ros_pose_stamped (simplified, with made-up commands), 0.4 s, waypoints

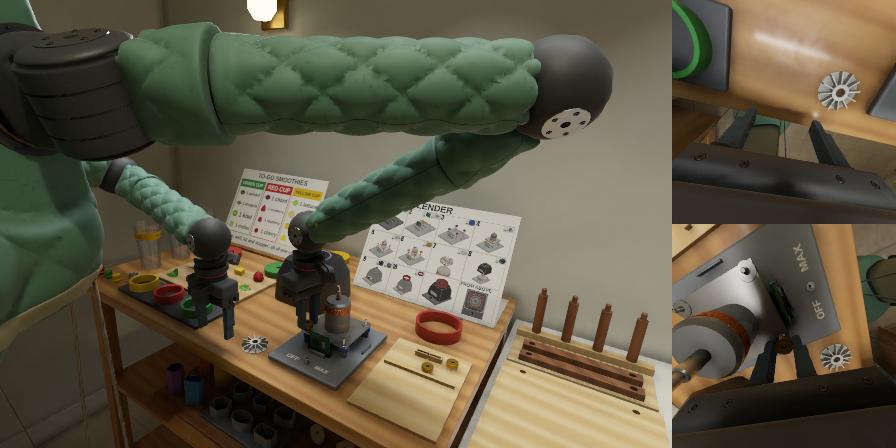R 417 -400 69, 0 0 -100, -87 50 0, 23. L 356 -203 48, 0 -1 -100, -29 -96 1, 74. Base. Camera -314 -654 524, 93 25 -28, 27 -96 3
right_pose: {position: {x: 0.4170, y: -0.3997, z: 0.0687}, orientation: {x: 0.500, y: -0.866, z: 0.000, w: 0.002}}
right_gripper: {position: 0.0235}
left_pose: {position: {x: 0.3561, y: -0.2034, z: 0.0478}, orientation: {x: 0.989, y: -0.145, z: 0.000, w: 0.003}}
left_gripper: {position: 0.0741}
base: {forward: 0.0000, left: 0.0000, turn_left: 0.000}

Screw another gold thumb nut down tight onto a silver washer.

right_pose: {position: {x: 0.4174, y: -0.3996, z: 0.0681}, orientation: {x: 0.077, y: -0.997, z: -0.001, w: 0.001}}
right_gripper: {position: 0.0188}
left_pose: {position: {x: 0.3561, y: -0.2035, z: 0.0478}, orientation: {x: 0.989, y: -0.145, z: 0.000, w: 0.003}}
